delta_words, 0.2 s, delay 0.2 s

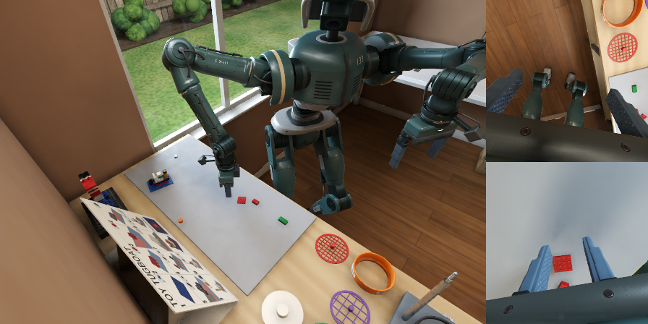R -83 742 650, -1 100 1, 0 -1 100, 41. L 433 486 518, 0 100 0, -96 0 -28, 110. Base. Camera 797, -3 68 73, 100 4 0

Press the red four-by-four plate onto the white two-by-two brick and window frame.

R right 45 down 15 near 18 cw 6 L right 0 B500500500
